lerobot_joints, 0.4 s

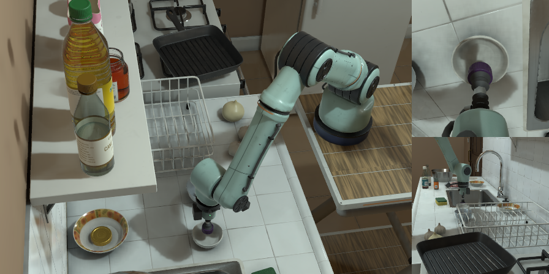R joints -42 46 -5 104 8 30 32, 722 217 919, 0 0 -100, 0 100 0, 0. Camera 948 1206 2257, -15 -70 -70, -98 17 3
{"j1.pos": -42.1, "j2.pos": 46.4, "j3.pos": -5.2, "j4.pos": 104.1, "j5.pos": 7.6, "j6.pos": 30.0, "j7.pos": 31.9, "grip.pos": 0}

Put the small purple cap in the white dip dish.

{"j1.pos": -41.7, "j2.pos": 50.1, "j3.pos": -4.6, "j4.pos": 103.4, "j5.pos": 7.9, "j6.pos": 26.9, "j7.pos": 31.6, "grip.pos": 0}
